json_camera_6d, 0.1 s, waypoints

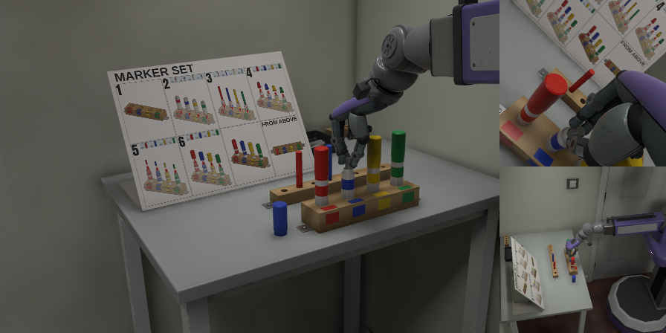R 179 -14 948, 5 94 33, -56 -25 79, 5, tips 16 36 122, 24 55 121, 7 57 123, -9 30 71, -17 31 63. Base. Camera 425, -5 -94 -33
{"arm": {"position": [0.179, -0.014, 0.948], "rotation": [-0.824, 0.221, -0.522, -0.565, -0.246, 0.788], "gripper": 0.005, "thumb": [0.016, 0.036, 0.122], "index": [0.024, 0.055, 0.121], "middle": [0.007, 0.057, 0.123], "ring": [-0.009, 0.030, 0.071], "little": [-0.017, 0.031, 0.063]}, "base": [0.000, 0.000, 0.000]}

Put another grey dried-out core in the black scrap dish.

{"arm": {"position": [0.177, -0.040, 0.940], "rotation": [-0.824, 0.222, -0.521, -0.565, -0.247, 0.788], "gripper": 0.000, "thumb": [0.015, 0.041, 0.120], "index": [0.023, 0.053, 0.120], "middle": [0.006, 0.053, 0.122], "ring": [-0.009, 0.030, 0.070], "little": [-0.017, 0.032, 0.065]}, "base": [0.000, 0.000, 0.000]}
